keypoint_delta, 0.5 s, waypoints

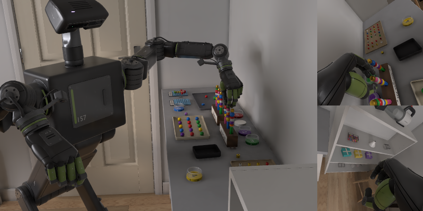R -218 420 675, 1 100 0, 82 -1 -57, 13, tips 17 27 106, 18 67 107, 7 44 74, -10 40 66, -21 39 60. L 272 499 1395, 0 100 1, -30 -1 95, 19, tips 15 -30 124, 24 -64 126, 6 -64 126, -10 -40 65, -21 -39 59. Base. Camera 660, -1 34 94, 100 4 0

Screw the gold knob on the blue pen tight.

R500500499496500503503500498t500499500i500500500m500500500r500501500l500500500 L497498501494501480508501517t500493500i500509499m500503499r500499500l500500500 B500500500
